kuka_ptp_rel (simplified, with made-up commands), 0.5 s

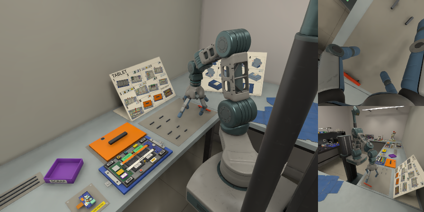R joints 47 -29 10 121 0 49 -21, 478 -218 874, -1 0 -100, 100 5 -1, 78, tips 0 -48 157, 125 0 138, 0 49 158, -124 0 138. Torso joints 537. Base. Camera -138 514 1473, 68 -52 -52, -63 -78 -4

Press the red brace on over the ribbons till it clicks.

PTP_REL {A1 6.65, A2 3.68, A3 10.16, A4 -14.07, A5 0.17, A6 3.56, A7 -8.85}
GRIP(78.0)
